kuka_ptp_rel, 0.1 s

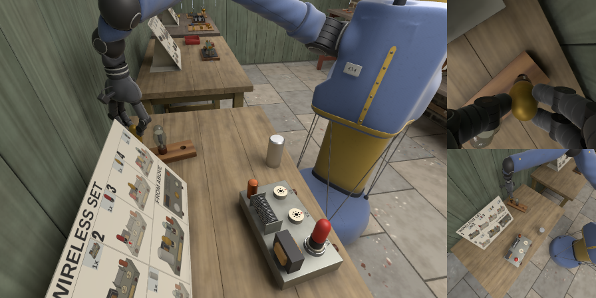R joints 123 30 -137 68 -75 36 -169, 940 -413 146, 0 0 -100, 36 -93 0, 21, tips 0 -22 176, 15 21 178, -15 22 178. Torso joints 502. Base. Camera 1180 239 568, -55 -55 -63, -71 71 0

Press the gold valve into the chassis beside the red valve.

PTP_REL {A1 0.43, A2 -0.34, A3 0.37, A4 -0.05, A5 -0.75, A6 0.36, A7 0.94}
GRIP(6.0)
